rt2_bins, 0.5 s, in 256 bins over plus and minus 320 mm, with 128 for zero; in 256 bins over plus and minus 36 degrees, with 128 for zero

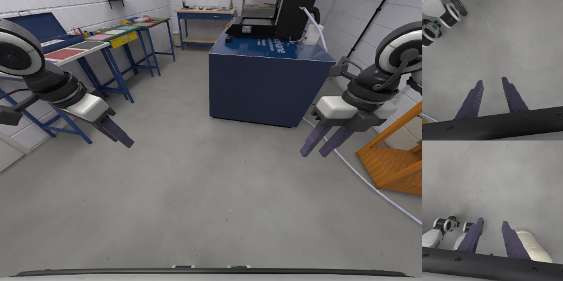R 398 -300 1002, 0 0 -100, 0 -100 0, 45. L 435 271 1011, 19 -9 -98, 42 91 0, 45. Base. Head 0 48. Camera 148 0 1327, 67 0 -74, 0 -100 0

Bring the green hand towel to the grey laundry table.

0 128 128 128 128 128 128 164 128 128 128 128 128 128 165 145 129 151 128 128
